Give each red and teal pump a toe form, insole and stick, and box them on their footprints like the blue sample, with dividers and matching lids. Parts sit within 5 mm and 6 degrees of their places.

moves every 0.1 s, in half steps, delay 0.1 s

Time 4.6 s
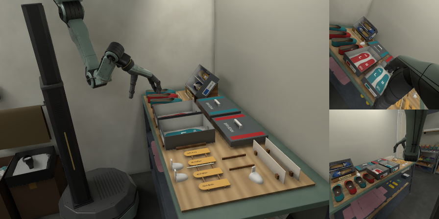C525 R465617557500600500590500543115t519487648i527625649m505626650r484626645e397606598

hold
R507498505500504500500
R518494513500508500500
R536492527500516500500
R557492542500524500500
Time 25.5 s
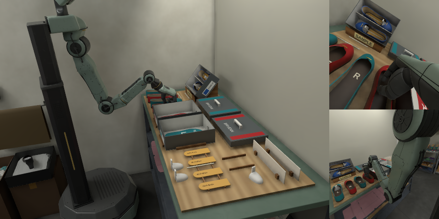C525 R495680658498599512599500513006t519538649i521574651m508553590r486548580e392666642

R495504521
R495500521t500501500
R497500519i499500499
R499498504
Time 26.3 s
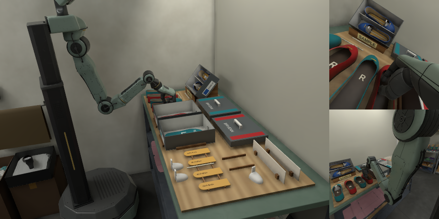C525 R495680662498599512599500513005t519539648i521573650m508553590r486548580e391666643

Rt500500501
R500500500
R500498500
R500484502
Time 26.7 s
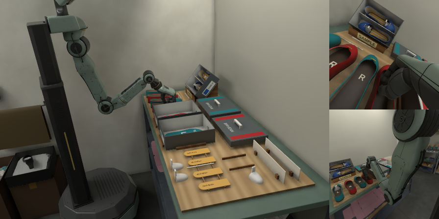C525 R495681662498599511599500513006t519539649i521574650m508553590r486548580e391666643

R501464508
R502442526
R502428550502498500500
R501430575
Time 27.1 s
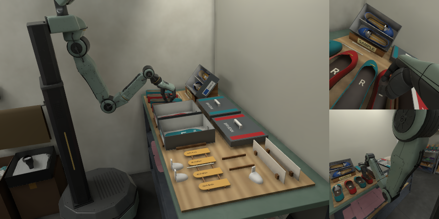C525 R495671666499599511599500513005t519539649i521574650m508553590r486548580e396665644

R501440587502498502500
R501456573
R501474546502500500500
R499488522
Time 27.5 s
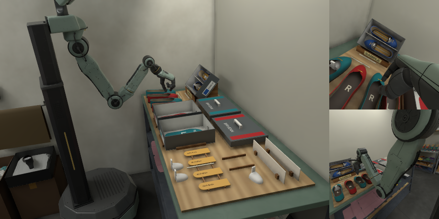C525 R495659683498599513599500514005t519539649i521574650m508553590r486548580e406661651

hold
hold
hold
B500500499
B500500496
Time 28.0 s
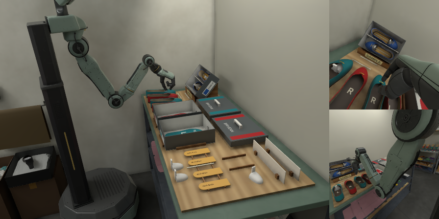C525 R495659684499599513599500514005t519539649i521574650m508553590r486548580e406661652

B500500491
B500500486
B500500481
B500500477
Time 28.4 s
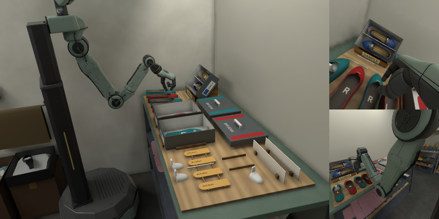C525 R497659678499599513599500510005t519539649i521574650m508553590r486548580e406661649

R502500498 B500500472
B500500468
B500500464
B500500461
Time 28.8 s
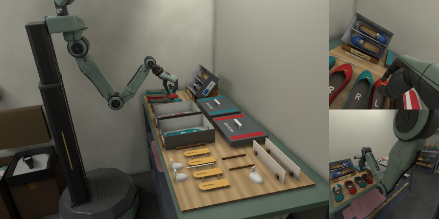C525 R501659663500599513600500501005t519539649i521574650m508553590r486548580e408661644

B500500457
B500500453
B500500450
B500500446
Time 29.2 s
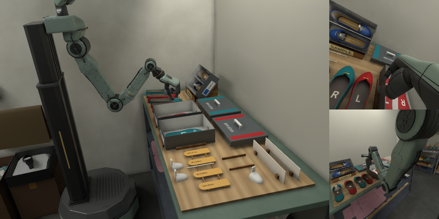C525 R503659644502599513599500488005t519539649i521574650m508553590r486548580e409661638

B500500443
B500500441
R500500498 B500500439
B500500436
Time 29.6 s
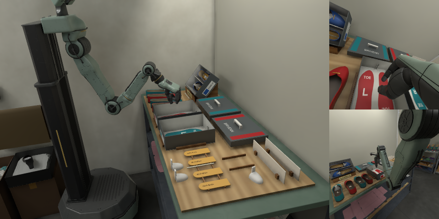C525 R503659617504599513596500471005t519539649i521574650m508553590r486548580e409661627

B500500434
B500500433
B500500432
B500500430
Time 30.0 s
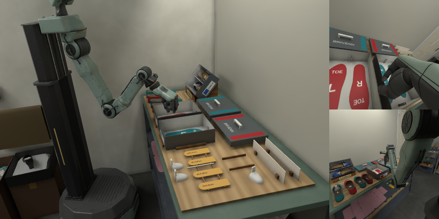C525 R496659586507599512588500452005t519539649i521574650m508553590r486548580e406661615

B500500430
B500500429
B500500430
B500500430
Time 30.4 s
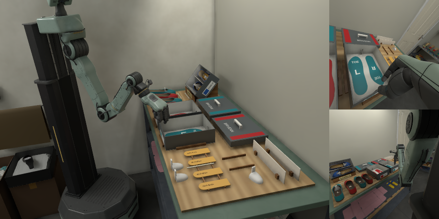C525 R483659555509599510576500434005t519539649i521574650m508553590r486548580e401661603

B500500431
B500500431
B500500432
B500500434
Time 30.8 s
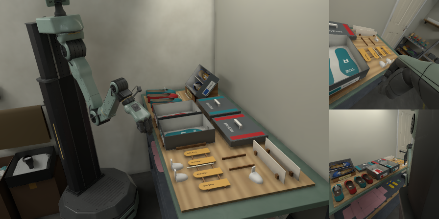C525 R460659525511599508558500418005t519539649i521574650m508553590r486548580e391661590

B500500436
B500500438
B500500440
B500500442
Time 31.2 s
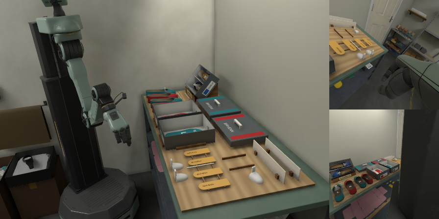C525 R441659508512599506543500410005t519539649i521574650m508553590r486548580e385661585

B500500445
B500500449
B500500452
R502500502 B500500456
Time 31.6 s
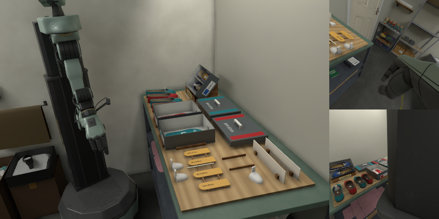C525 R416659493513599503526500403005t519539649i521574650m508553590r486548580e374661578

B500500460
B500500464
B500500467
B500500471
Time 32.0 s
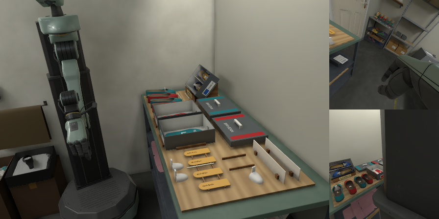C525 R402659487513599502516500401005t519539649i521574650m508553590r486548580e369661576

B500500476
B500500481
B500500485
R502500502 B500500490
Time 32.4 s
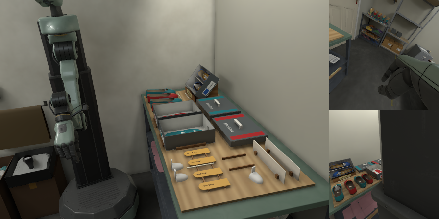C525 R392659484513599501509500400005t519539649i521574650m508553590r486548580e364661575

B500500495
B502500499
B508500502
B517500505
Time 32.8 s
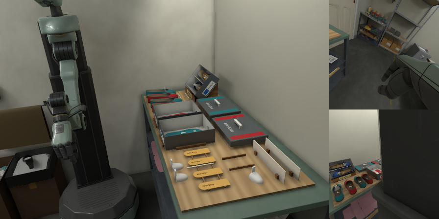C525 R390658483513599501508500400005t519539649i521574650m508553590r486548580e363661574

B526500509
B535500512
B542501514
B549501516
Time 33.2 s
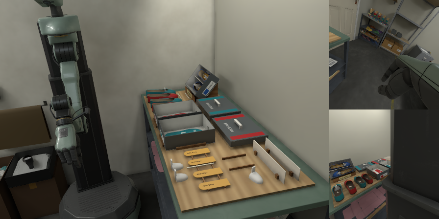C525 R401659470513599501511499401005t519539649i521574650m508553590r486548580e372661561

B554501516
B557501517
B559501519
B560501519
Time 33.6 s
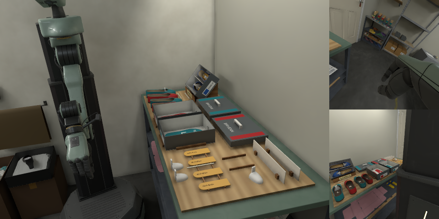C525 R417659453513599502516500401005t519539649i521574650m508553590r486548580e382661545

B559501518
B557501518
B553501517
B548501515
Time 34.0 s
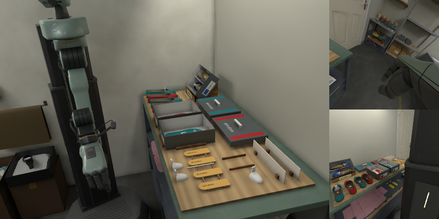C525 R440659432513599503522500402005t519539649i521574650m508553590r486548580e401661518

B541501512
B534500510
B525500507
B516500505
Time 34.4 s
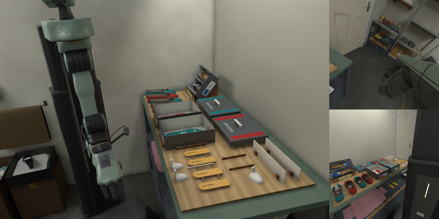C525 R451659421513599503525500403005t519539649i521574650m508553590r486548580e409661508

hold
hold
hold
hold
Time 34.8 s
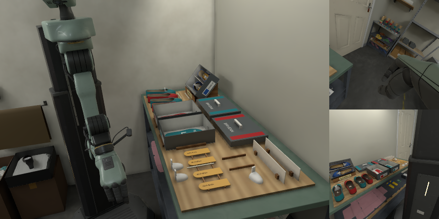C525 R453659420513599503525500403005t519539649i521574650m508553590r486548580e411661505

hold
R517498505t500501500
R537494517t500503499
R567496528500500498500t501506498i501496499m500500497r500500498
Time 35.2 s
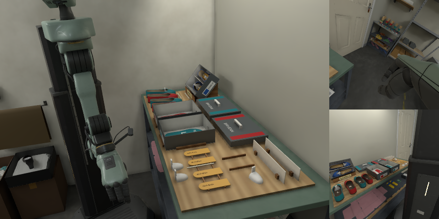C525 R457658421513599503525500403004t519540649i521574650m508553590r486548580e413661505

R595500538502498498500t500499500i500499501m500499500r501500500
R614506545502498498500t500501500i500499500m500500499r500500499
R621510550501498496500t500504499i500497499m500500497r500500497
R623510552t500498500i500501500m500500501r500500501
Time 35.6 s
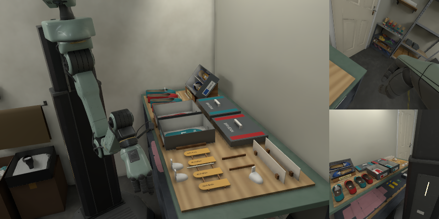C525 R477659429514599504526500403001t520542648i521571650m508552588r487548579e419660507

R623510552499498496500r500500502
R623512550501498494500
R625510550
R623510550501500496500
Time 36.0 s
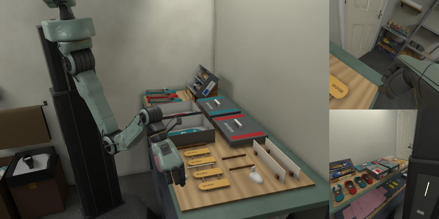C525 R508662442517598505527500404004t519540648i521573650m508552590r487548580e433657512

R623510550
R623512552499498494500
R623510550499498494500
R623510550501498494500
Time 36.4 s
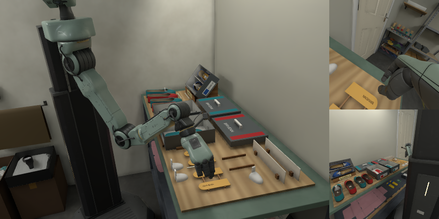C525 R533664452519598505528500404004t519540648i521573650m508552590r487548580e443654514

R625510550
R625512550501500496500
R621510548501498494500
R610514544
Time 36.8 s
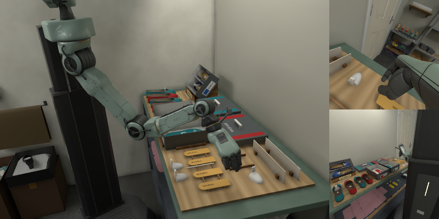C525 R560667463521598507529500404004t520539648i521573650m508552590r487548580e459644517

R597518538
R571522528501500496500
R545524515
R519516505499500496500
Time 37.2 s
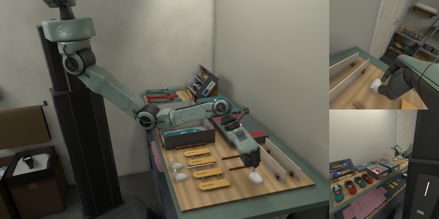C525 R580672471523597507530500404004t520539648i521573650m508552590r487548580e473632520

hold
hold
hold
R500502498
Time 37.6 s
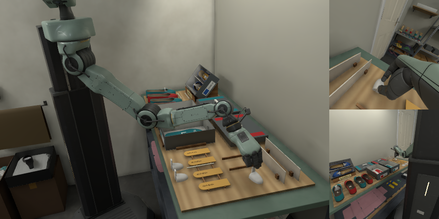C525 R581672472524597507530499404004t520539648i521573650m508552590r487548580e472632520

hold
R500504500
R498512502
R499518504
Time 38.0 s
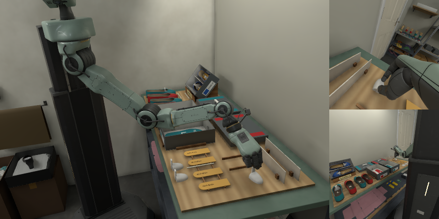C525 R581673471524597507530499404004t520539648i521573650m508552590r487548580e472632520

R499520504
R500516502
hold
hold
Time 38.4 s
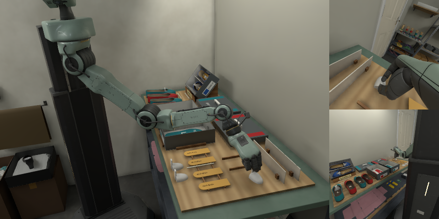C525 R581677472524597507530500404004t520539648i521573650m508552590r487548580e472633520

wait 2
Rt500502500i500498500
Rt500504500i500496500
Ri500496500
Rt500504500i501496500
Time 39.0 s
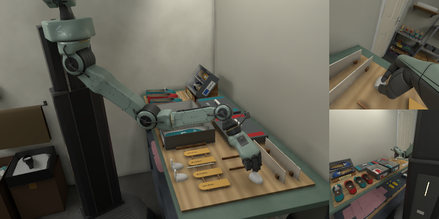C525 R581677472524597507530499404000t520543648i521569650m508552590r487548580e472633520

Rt500503500i501496500
Rt500503500i501496500
Rt500499500i500499500
Rt500504498i500496498m500500498r500500498
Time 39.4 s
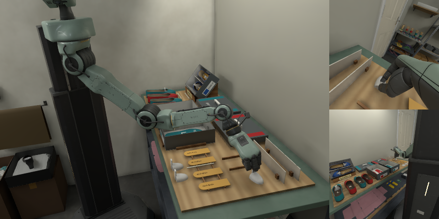C525 R581677472524597507530499404000t520544649i522567651m508552590r487548580e472633520

Rt500506498i500495498m500499496r500500496
Ri501495498
Rt501505499m500500496r500500496
Rm500500496r500500497
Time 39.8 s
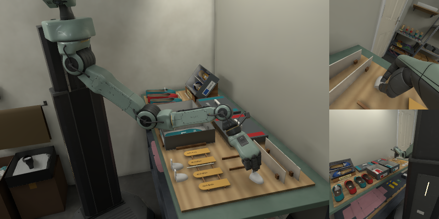C525 R581677472524597507530499404000t519545648i522566650m508552585r487548575e472633520

Rm500500496r500500497
R496492501m500500496r500501497
R488476502
R475460506500498500500m500501497r500501498
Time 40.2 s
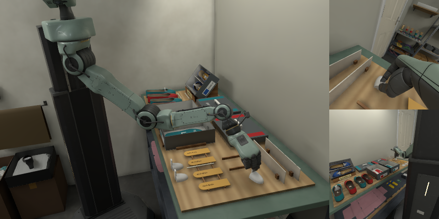C525 R579675472524597507530499404000t520545648i522566650m508552580r487549571e471634521

R457446513
R444442517m500501498r500501498
R438438520500498500500
R429438523
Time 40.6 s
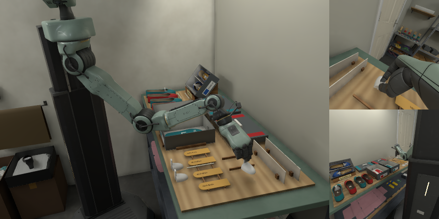C525 R570664475525597507530499405000t520545648i522566650m508553578r487550569e466639522

R423438524502496502500
R432450521
R450466514
R473484508
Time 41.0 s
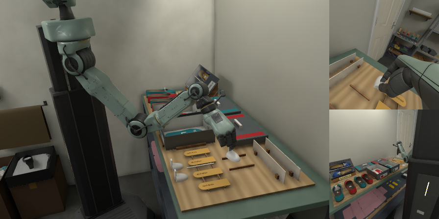C525 R555652480525597507532499405000t520545648i522566650m508553578r487551569e459646524

R492496503
hold
hold
hold
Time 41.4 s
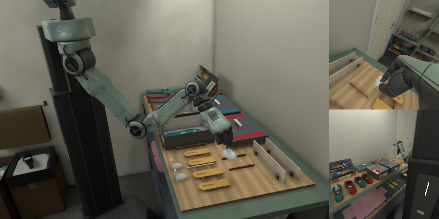C525 R553650480524597508532500405000t520545648i522566650m508553578r487551569e458646524

B500500502
B499500507
B498500514
B497500521
B496500527
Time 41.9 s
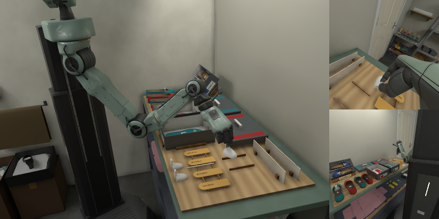C525 R554650484524597509534500406000t520545648i522566650m508553578r487551569e459646526

R500500502 B495500532
B495500537
R500500502 B494500542
B493500547
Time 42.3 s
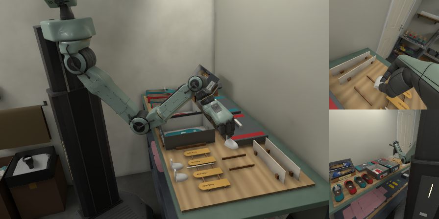C525 R560650502523597511543500410000t520545648i522566650m508553578r487551569e461646534

B493500552
R498498502 B493500556
R500498502500498500500 B492499559
B491499562
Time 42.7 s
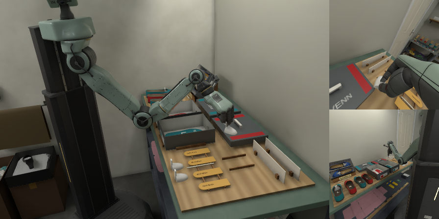C525 R565650533521597514557500418000t520545648i522566650m508553578r487551569e462646549

B490499564
R498500500 B490499566
R498500500 B491499567
B491499568
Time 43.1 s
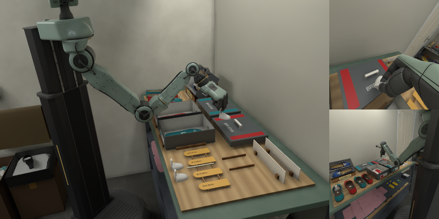C525 R564650572518597518572500431000t520545648i522566650m508553578r487551569e460646567

B490499569
B490499569
B491499567
B491499565
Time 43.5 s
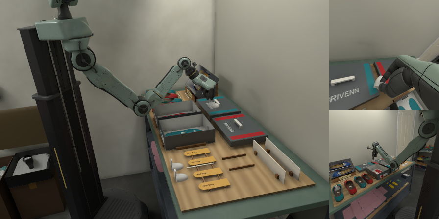C525 R553650618513597522587500450000t520545648i522566650m508553578r487551569e452646591

B491499563
B491499561
B492499558
B493499554
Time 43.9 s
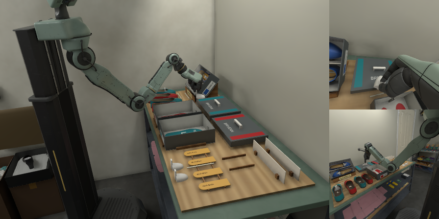C525 R539650648509597524594500465000t520545648i522566650m508553578r487551569e445646602

B493499550
R502500498 B493499546
B494499541
B495499536
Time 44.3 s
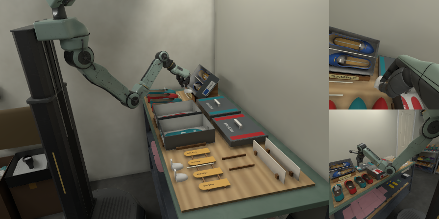C525 R519650675505597525598500482000t520545648i522566650m508553578r487551569e434646615

R502500498 B496500530
Rt502505499 B497500525
B498500519
B499500513
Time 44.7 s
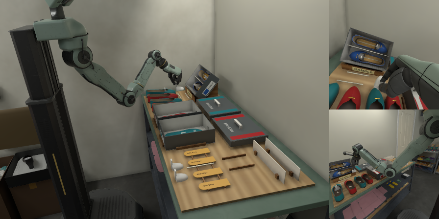C525 R507650688503597525600500491000t520545648i522566650m508553578r487551569e428646620

R502500498 B499500507
hold
hold
R499500496
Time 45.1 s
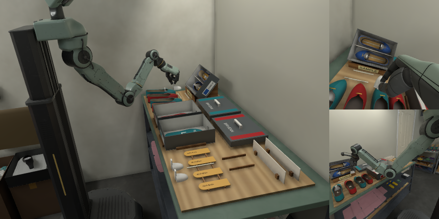C525 R505650690502597525600500492000t520545648i522566650m508553578r487551569e428646621

R493502483500496500500
R486506464500494500500
R475516431500488500500
R467530402500484500500
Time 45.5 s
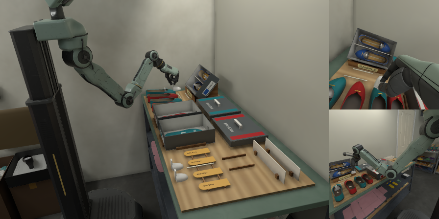C525 R503652684501597525600500496000t520545648i522566650m508553578r487551569e425651614

R463540392500482502500
R464544400500482502500
R473542429500486500500
R483534458498492500500
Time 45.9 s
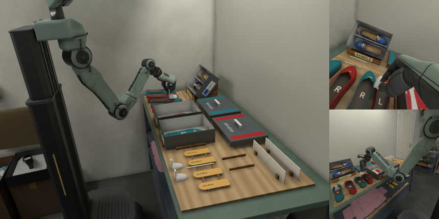C525 R495660662498597526600500509000t520545648i522566650m508553578r487551569e415662597

R493518483
hold
hold
R500500500
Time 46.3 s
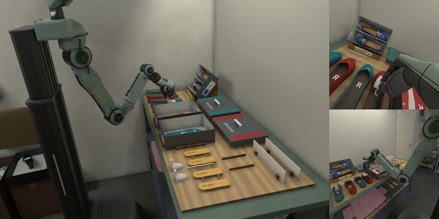C525 R494663659497597525599500511000t520545648i522566650m508553578r487551569e413663595

R500502500
R500508498500506500500
R500518498500510500500
R500534498
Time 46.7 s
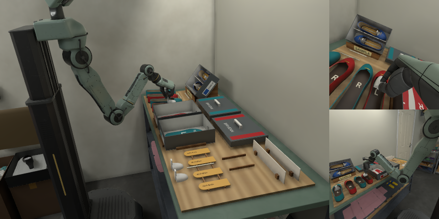C525 R494665659498597525600500507000t520545648i522566650m508553578r487551569e412663594

R502544500500502500500
R512538502
R525526504
R533514505
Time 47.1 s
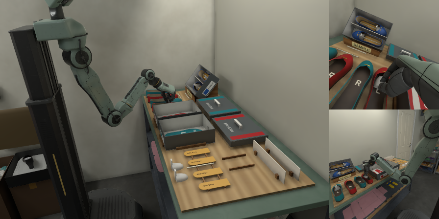C525 R495673659498597525600500507000t520545648i522566650m508553578r487551569e410664592

R535506505
R529502506t500505498
R521502503
R512502502
